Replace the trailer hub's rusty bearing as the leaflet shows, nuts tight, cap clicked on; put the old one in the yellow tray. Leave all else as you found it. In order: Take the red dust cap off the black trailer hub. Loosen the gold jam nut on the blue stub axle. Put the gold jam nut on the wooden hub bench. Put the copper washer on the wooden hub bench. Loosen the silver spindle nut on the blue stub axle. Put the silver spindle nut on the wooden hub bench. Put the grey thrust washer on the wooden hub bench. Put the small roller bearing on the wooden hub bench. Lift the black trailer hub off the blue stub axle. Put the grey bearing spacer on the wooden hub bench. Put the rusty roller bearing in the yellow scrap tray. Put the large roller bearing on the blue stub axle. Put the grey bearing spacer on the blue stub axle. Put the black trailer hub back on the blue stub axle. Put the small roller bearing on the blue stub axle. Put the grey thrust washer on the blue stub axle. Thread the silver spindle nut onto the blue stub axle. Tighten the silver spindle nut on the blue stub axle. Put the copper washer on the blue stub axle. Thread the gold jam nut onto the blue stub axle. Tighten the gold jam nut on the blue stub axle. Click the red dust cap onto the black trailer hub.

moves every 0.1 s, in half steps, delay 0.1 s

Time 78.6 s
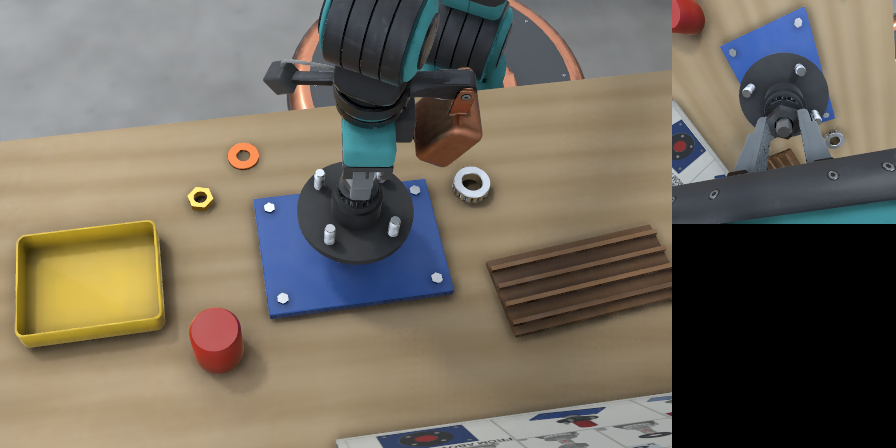C560 R513689371500600500488500599031

R501496503500360500500
R501496503500400500500
hold
hold
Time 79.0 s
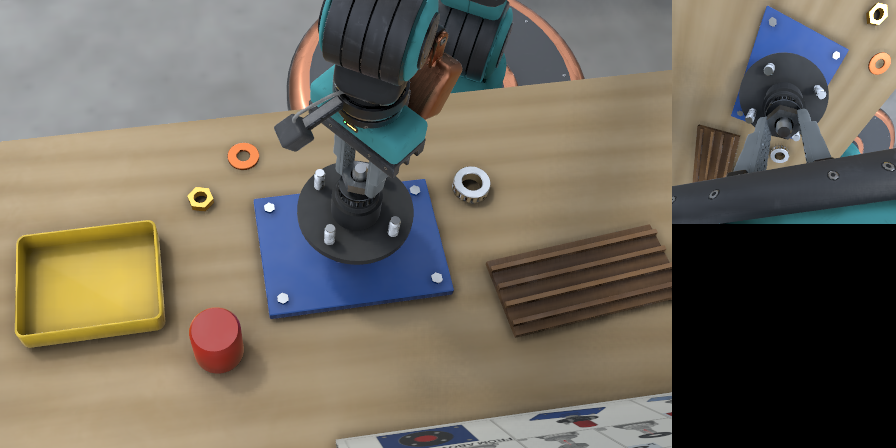C560 R513689371500600500423500563031

hold
hold
R501498502500504500516
R501498502500532500500
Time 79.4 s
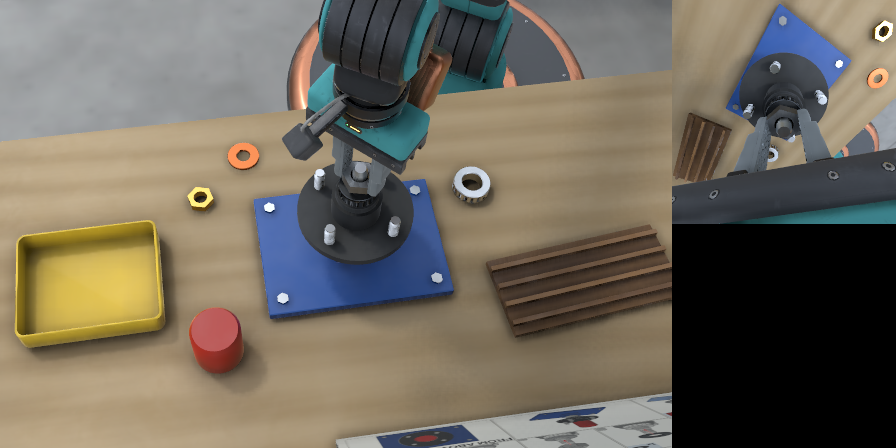C560 R513689371500600500417500556031

R501498502500566500500
R501498502500602500500
R501496501500626500500
R503496503500640500500
